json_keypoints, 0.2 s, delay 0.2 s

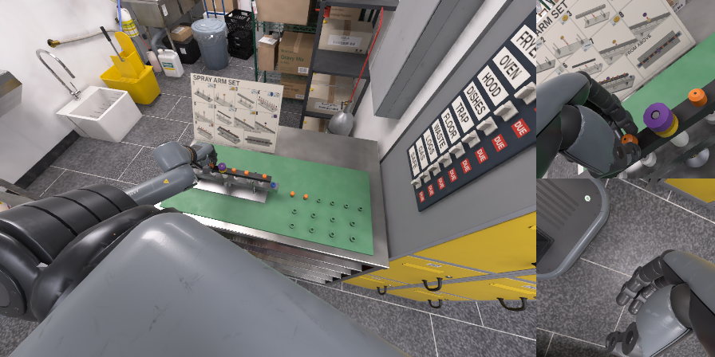R 13 -337 701, -78 0 -62, 62 1 -78, 32, tips 17 23 124, 26 71 125, 6 71 124, -15 71 121. L 382 447 1024, 7 2 -100, -95 -29 -8, 7, tips 17 -35 123, 25 -59 125, 6 -58 124, -14 -43 56. Base. Head 31 57. Camera 110 35 1618, 47 27 -84, 51 -86 0
{"right": {"points": [106.9, -337.3, 776.0, -2.9, -337.5, 721.2, 29.3, -337.1, 680.9], "thumb": [17.0, 22.7, 123.9], "index": [25.7, 70.9, 124.7], "middle": [5.6, 70.7, 124.2], "ring": [-14.7, 71.1, 121.2]}, "left": {"points": [372.6, 444.4, 1143.8, 368.7, 443.4, 1023.1, 394.4, 451.2, 1025.2], "thumb": [17.0, -34.9, 123.0], "index": [24.6, -58.8, 124.7], "middle": [5.6, -58.0, 124.3], "ring": [-13.5, -42.7, 56.1]}, "base": [0.0, 0.0, 0.000], "head": [0.533, 1.001]}

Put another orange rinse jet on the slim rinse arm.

{"right": {"points": [107.2, -337.3, 776.0, -2.5, -337.5, 721.0, 29.4, -337.2, 681.1], "index": [25.7, 70.7, 123.9], "middle": [5.6, 70.0, 124.7], "ring": [-15.0, 71.0, 121.3]}, "left": {"points": [372.6, 444.2, 1140.6, 372.0, 444.2, 1020.1, 391.1, 450.0, 1021.7], "thumb": [18.0, -43.9, 120.0], "index": [24.6, -52.8, 122.7], "middle": [5.6, -53.6, 122.5], "ring": [-13.4, -42.2, 56.2]}, "base": [0.1, 0.0, 0.000]}
